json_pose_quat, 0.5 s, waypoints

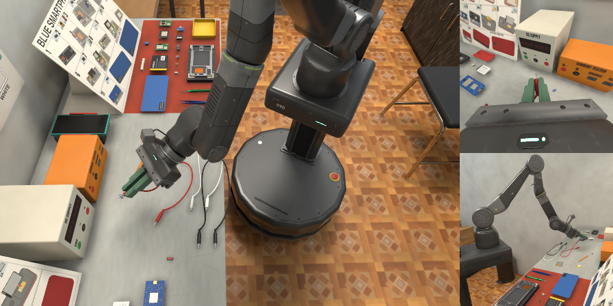R 627 -260 98, 77 -40 -50, -46 -89 0, 8. Base. Camera 799 92 751, -49 -26 -83, -49 87 2
{"arm": {"position": [0.627, -0.260, 0.098], "rotation": [0.118, 0.843, -0.204, 0.484], "gripper": 0.008}, "base": [0.000, 0.000, 0.000]}

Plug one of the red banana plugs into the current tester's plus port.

{"arm": {"position": [0.622, -0.278, 0.098], "rotation": [0.160, 0.834, -0.307, 0.430], "gripper": 0.000}}
